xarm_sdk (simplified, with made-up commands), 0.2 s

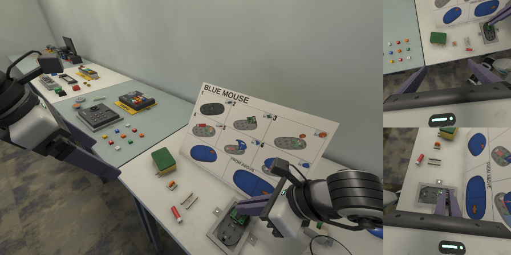R 396 -129 889, 36 42 -83, 76 -65 0, 9. L 416 223 1054, 31 -29 -91, -68 -73 0, 128. Base. Camera 157 3 1329, 81 3 -59, 3 -100 0
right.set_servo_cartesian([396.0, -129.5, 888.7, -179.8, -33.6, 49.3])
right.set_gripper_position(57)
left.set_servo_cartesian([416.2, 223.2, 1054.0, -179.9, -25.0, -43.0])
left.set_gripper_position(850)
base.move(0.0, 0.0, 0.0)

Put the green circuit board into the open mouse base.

right.set_servo_cartesian([396.0, -129.5, 883.7, -179.8, -33.6, 49.3])
right.set_gripper_position(44)
base.move(0.0, 0.1, 0.0)
